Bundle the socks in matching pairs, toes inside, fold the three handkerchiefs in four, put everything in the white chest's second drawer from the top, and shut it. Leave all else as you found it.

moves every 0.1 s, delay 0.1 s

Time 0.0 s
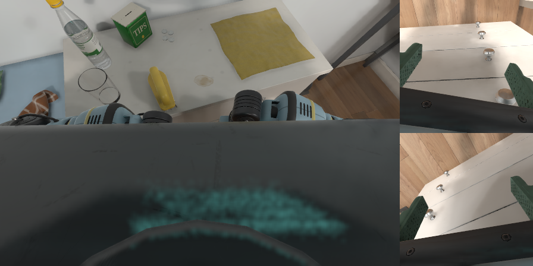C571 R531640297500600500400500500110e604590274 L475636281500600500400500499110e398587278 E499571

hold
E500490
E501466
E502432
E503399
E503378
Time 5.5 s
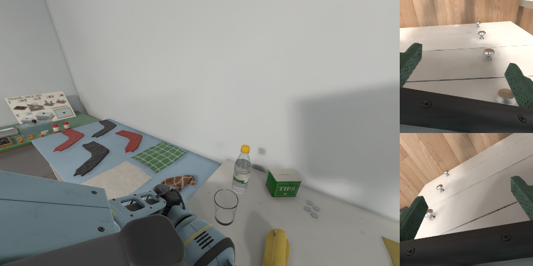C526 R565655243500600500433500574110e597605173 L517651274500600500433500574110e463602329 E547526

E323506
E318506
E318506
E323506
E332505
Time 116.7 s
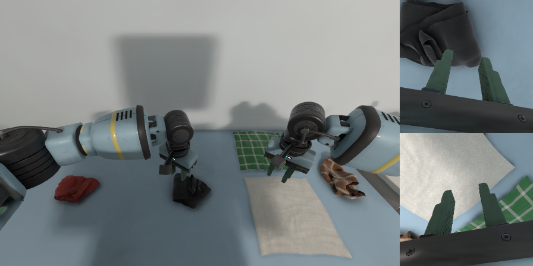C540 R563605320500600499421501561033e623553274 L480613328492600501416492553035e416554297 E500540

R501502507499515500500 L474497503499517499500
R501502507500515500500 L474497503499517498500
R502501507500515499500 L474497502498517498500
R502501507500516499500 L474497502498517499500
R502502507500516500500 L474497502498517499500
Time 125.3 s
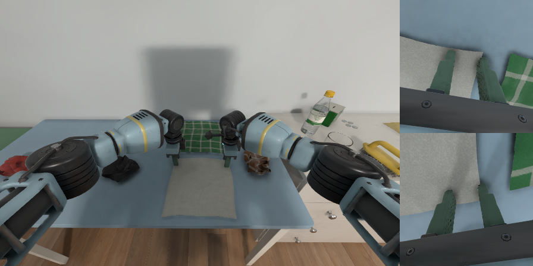C540 R531633357500600498502502600030e574567296 L475632359500600498503502600029e432564299 E500540

L500504500500500500500
R500505499499500500493 L500504499500500500494
hold
R500504497499500500494 L500503497499500500494
R500504496 L500503496
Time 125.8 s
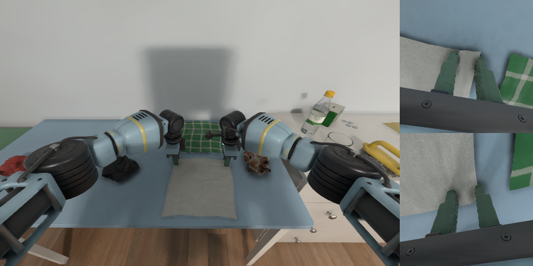C540 R531633357500600498502502600018e574567296 L475632359500600498503502600017e431564298 E500540

R500504496499500500493 L499504496499500500494
R501504496 L499503497
R501504496499500500497 L499503497500500501497
R501504496 L499503497
R501504496499500500495 L499504497499500500495
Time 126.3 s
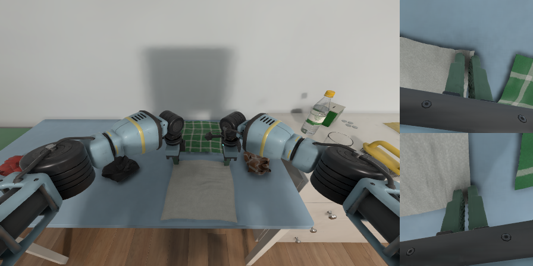C540 R530633355500600498502502600006e576567296 L475632357500600498503502600007e429564298 E500540

R501504496 L499503496
R500504496
L499504498
hold
hold
hold
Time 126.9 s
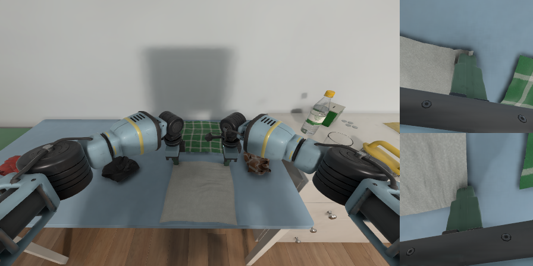C540 R530633354500600498502502600000e577567296 L475632356500600498503502600000e428564298 E500540

L500503499
hold
hold
L499504500
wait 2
R500498499501501499500 L499497500501500500500
R500492498502501499514 L499491499502499501514
R501491496 L500491497
R501496493501500500528 L501496492501500500523
R500500492500500500500 L501500490
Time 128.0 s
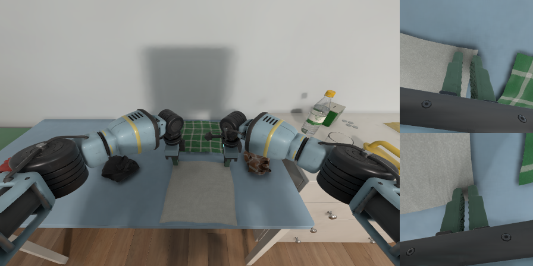C540 R531631353501600500503500600014e580566295 L475630355499600500502500600014e426562298 E500540

R499501491500500500514 L500501491500500500515
R499501491 L501501491
R500501492 L500501491
R500500495 L500500494
hold
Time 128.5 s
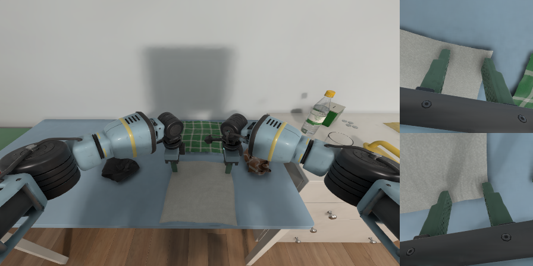C540 R530631348500600500502500600042e583566294 L475630350499600500502500600042e421563297 E500540

hold
hold
hold
R500503501 L500503504
R500505503 L500506508500501499500
hold
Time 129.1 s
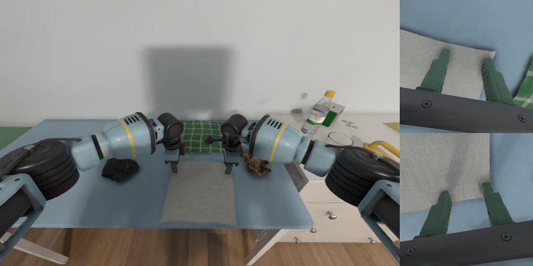C540 R530631348500600500503500600042e584567294 L475630351499600500502500600042e421563297 E500540

hold
hold
hold
R501502500 L500502501
R501504500 L500504501
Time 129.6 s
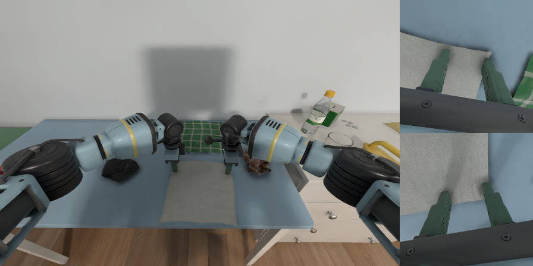C540 R530632349500600500503500600042e583567294 L475631352500600500503500600042e422564297 E500540

R500505500 L500504500
R499504500 L500504499
R500504500 L500504500
R500504500 L500505500
R500505500
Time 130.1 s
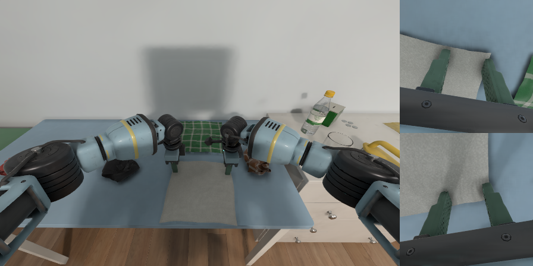C540 R530633349500600500503500600042e583568294 L475632352500600500503500600042e423565297 E500540

hold
hold
R500504500
hold
hold
L500504500
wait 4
R500504500499500500495 L500504500499500500494
hold
hold
L500505499500500500500
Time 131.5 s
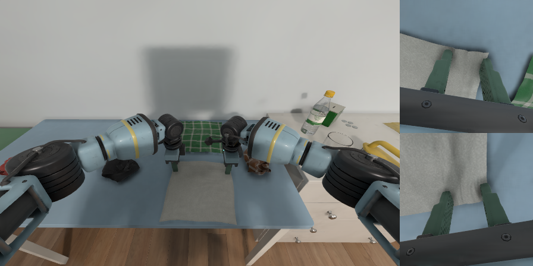C540 R530633349500600500503500600037e582568294 L475632353500600500503500600036e423565297 E500540

R500504500500500500495 L500505499500500500495
hold
R500504500499500500497 L499504500
R500505500499500500490
R500505500500500500497 L500504500500500500495
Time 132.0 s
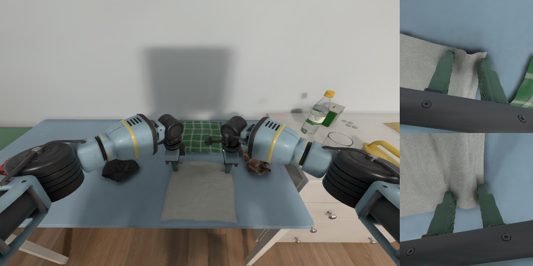C540 R530633349500600500503500600029e582568295 L475632352500600500503500600032e423565297 E500540

R500504499
L500505500
hold
L499504500499500500497
R500505500 L499504500499500500490
